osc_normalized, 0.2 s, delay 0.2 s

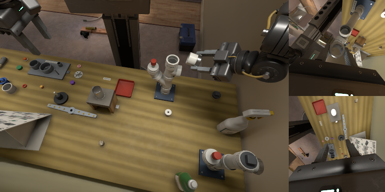R 420 -140 403, 0 0 -100, 98 -18 0, 55. L 391 353 302, -49 -66 -57, 87 -34 -36, 47. Base. Camera 746 179 723, -45 -2 -89, -4 100 -1

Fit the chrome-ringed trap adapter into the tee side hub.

[0.000, 0.000, 0.000, 0.000, 0.000, 0.000, -0.01, -0.038, 0.019, -0.203, 0.111, 0.183, 0.067, 0.35, 0.000, 0.000, 0.000]
